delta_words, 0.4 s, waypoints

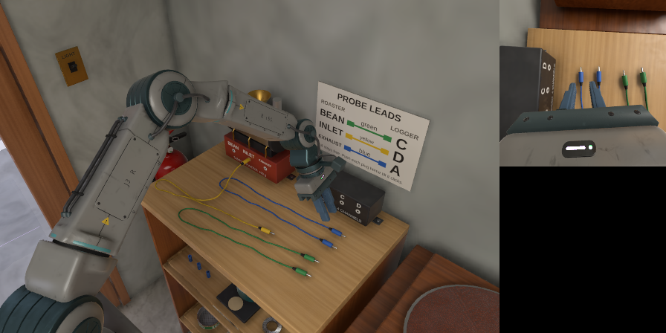R 160 711 688, 34 90 -26, -59 -1 -81, 25. Base. Camera 1629, -3 63 78, 100 5 0

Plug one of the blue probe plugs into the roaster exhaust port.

R right 18 down 23 near 9 tipaway 0 B500500500
